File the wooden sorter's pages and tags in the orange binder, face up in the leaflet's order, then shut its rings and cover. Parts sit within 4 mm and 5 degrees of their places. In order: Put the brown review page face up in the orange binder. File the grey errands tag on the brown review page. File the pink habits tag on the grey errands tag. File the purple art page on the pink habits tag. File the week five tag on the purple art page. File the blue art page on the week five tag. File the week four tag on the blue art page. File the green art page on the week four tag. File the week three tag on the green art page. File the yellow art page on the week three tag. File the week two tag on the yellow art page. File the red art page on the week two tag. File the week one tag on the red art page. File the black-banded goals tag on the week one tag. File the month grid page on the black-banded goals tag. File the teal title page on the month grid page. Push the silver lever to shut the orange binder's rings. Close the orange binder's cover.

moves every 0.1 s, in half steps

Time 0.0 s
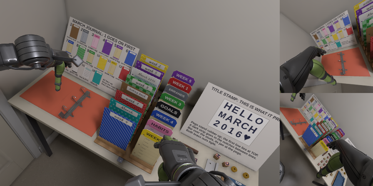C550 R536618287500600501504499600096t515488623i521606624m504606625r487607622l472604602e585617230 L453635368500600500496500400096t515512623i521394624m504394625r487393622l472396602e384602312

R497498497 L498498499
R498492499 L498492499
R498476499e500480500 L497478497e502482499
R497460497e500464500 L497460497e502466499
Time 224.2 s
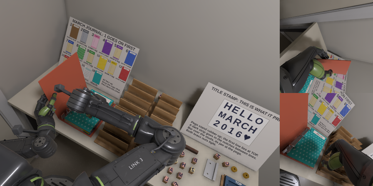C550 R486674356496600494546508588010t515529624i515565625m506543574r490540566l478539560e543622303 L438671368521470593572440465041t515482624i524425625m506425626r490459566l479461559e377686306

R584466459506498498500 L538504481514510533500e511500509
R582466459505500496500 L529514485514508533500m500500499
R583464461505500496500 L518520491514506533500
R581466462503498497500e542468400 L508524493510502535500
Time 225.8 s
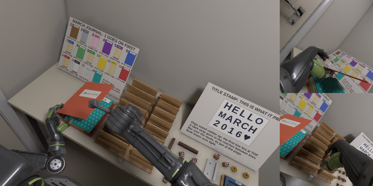C550 R517662341499600500545500590010t515529624i515565625m506543574r490540566l478539560e560612264 L453685360538500592585541465042t514482624i524425625m506425625r490459566l479461559e383686307

L510516493498502536500t501499500
L508516493498502536500
L507516494497502538500
L505520496497504538500e488498510
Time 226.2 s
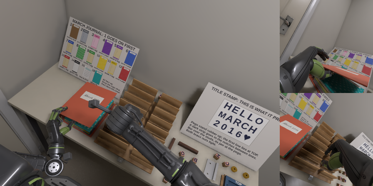C550 R517662341499600500545500590010t515529624i515565625m506543574r490540566l478539560e560612264 L456690359538513592569562463042t514482624i524425625m506425625r490459566l479461559e382686306

L504520499497506534500t502498500
L502516501499504525500
L500512500499502519500
hold
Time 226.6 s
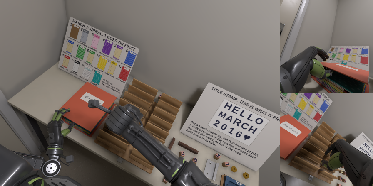C550 R517662341499600500545500590010t515529624i515565625m506543574r490540566l478539560e560611264 L456694359537520591555574461041t516481624i524425625m506425625r490459566l479461559e380686308

L499500498t499501500
hold
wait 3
R496498501 L496498501
R494496502 L494498502
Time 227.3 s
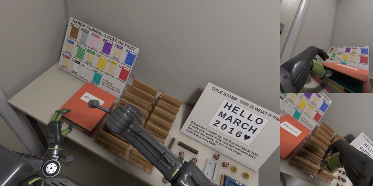C550 R517662341499600500545500590010t515529624i515565625m506543574r490540566l478539560e560611264 L456694359537520591555574461041t515481624i524425625m506425625r490459566l479461559e380686308

hold
hold
R498498499
hold
Rt500488500i500512500 L494498493t500510500i500490500m500489500
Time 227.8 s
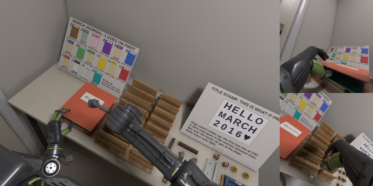C550 R517662341499600500545500590011t515528624i515565625m506543574r490540566l478539560e560611265 L456694359537520591555574461042t515482624i524425625m506425625r490459566l479461559e379686308

Rt500487500i500513500 L489500484
L482498468t500509500
L471492450i500497500
L461482438e461498474
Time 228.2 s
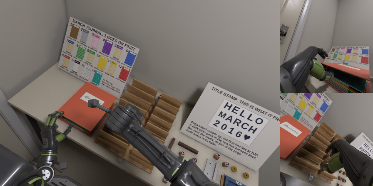C550 R517662341499600500545500590029t515516624i515577625m506543574r490540566l478539560e560611265 L452693353537521591555573461062t515491624i524415625m506414625r490459566l479461559e376686304

L455470432e455496475
L457466438500500500500e457494467
L465472452e465492458
L476482469e477492463
